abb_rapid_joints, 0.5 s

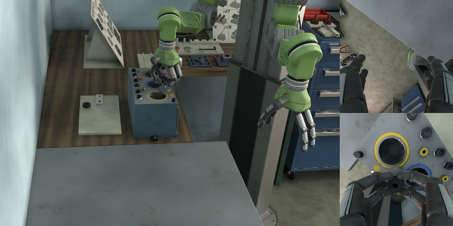R joints -19 -57 84 82 125 141 -138, 335 -110 175, 0 0 -100, 22 -97 0, 6, tips 18 -13 129, 18 9 129, -18 8 129, -18 -10 130. L joints 40 -8 94 29 66 -155 116, 417 480 291, 0 0 -100, 0 -100 0, 126, tips 18 74 147, 18 -74 147, -18 -74 147, -18 74 147. Torso joints 839. Base. Camera 1465 1076 1017, -60 -61 -51, -74 67 6
T_ROB_R: MoveAbsJ [-19.0,-57.0,84.1,82.2,125.5,140.7,-138.4], vmax, fine, tool0;
T_ROB_R: g_MoveTo 6.0;
T_ROB_R: Set_thumb [18.3,-12.8,129.3];
T_ROB_R: Set_index [18.4,9.2,129.4];
T_ROB_R: Set_middle [-18.4,8.2,128.8];
T_ROB_R: Set_ring [-18.4,-10.2,129.6];
T_ROB_L: MoveAbsJ [40.0,-7.6,94.3,28.8,66.4,-155.4,116.5], vmax, fine, tool0;
T_ROB_L: g_MoveTo 126.1;
T_ROB_L: Set_thumb [18.4,74.0,146.6];
T_ROB_L: Set_index [18.4,-74.1,146.5];
T_ROB_L: Set_middle [-18.4,-74.1,146.5];
T_ROB_L: Set_ring [-18.4,74.1,146.5];
Set_torso [838.9];
Set_base [0.0,0.0,0.0];

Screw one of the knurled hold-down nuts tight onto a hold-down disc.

T_ROB_R: MoveAbsJ [-19.0,-55.2,80.7,82.4,127.5,137.9,-136.5], vmax, fine, tool0;
T_ROB_R: g_MoveTo 0.0;
T_ROB_R: Set_thumb [18.3,-8.7,127.4];
T_ROB_R: Set_index [18.4,1.5,125.4];
T_ROB_R: Set_middle [-18.4,1.5,125.1];
T_ROB_R: Set_ring [-18.4,-1.6,124.9];
T_ROB_L: MoveAbsJ [40.0,-7.5,94.2,28.8,66.4,-155.4,116.4], vmax, fine, tool0;
Set_base [-0.1,-0.1,0.0];
